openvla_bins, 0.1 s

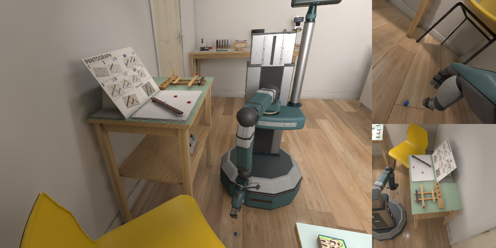R 289 503 1132, 7 89 45, -59 40 -70, 37, tips 15 20 125, 21 73 125, 4 73 125. Base. Camera 1174, -7 -89 -46

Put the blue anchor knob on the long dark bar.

128 129 128 128 128 128 98 128 128 128 128 128 128 128 128 128 128 128 128
